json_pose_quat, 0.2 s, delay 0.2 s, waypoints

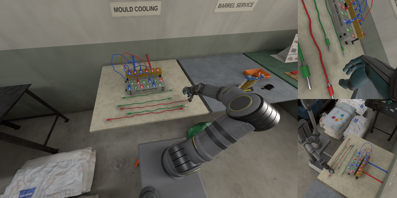R 487 -233 71, 10 -29 -95, 94 33 0, 21, tips 13 23 104, 20 56 105, 5 57 105. Base. Head -9 52. Camera 13 146 675, 62 -9 -78, -15 -99 0
{"arm": {"position": [0.487, -0.233, 0.071], "rotation": [0.127, 0.572, 0.805, -0.089], "gripper": 0.021, "thumb": [0.013, 0.023, 0.104], "index": [0.020, 0.056, 0.105], "middle": [0.005, 0.057, 0.105]}, "base": [0.000, 0.000, 0.000], "head": [-0.149, 0.899]}

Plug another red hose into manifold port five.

{"arm": {"position": [0.477, -0.257, 0.055], "rotation": [0.067, 0.609, 0.790, -0.030], "index": [0.019, 0.057, 0.105], "middle": [0.005, 0.056, 0.105]}, "head": [-0.155, 0.893]}
